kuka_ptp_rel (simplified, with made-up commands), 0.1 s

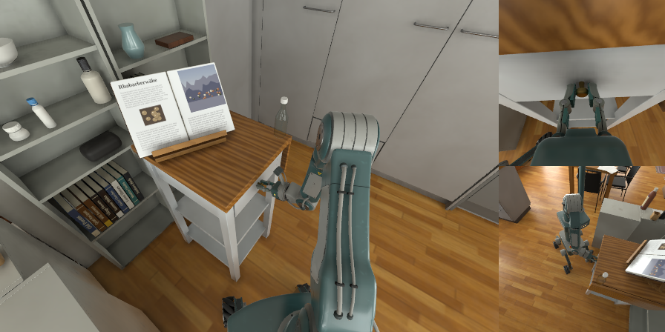R joints 17 50 120 114 66 10, 540 15 798, 66 67 -34, 71 -70 -1, 17. Camera 21 142 1482, 67 -10 -73, -15 -99 0

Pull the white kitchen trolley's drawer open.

PTP_REL {A1 1.86, A2 -0.24, A3 1.00, A4 -1.57, A5 0.56, A6 -0.65}
GRIP(0.0)
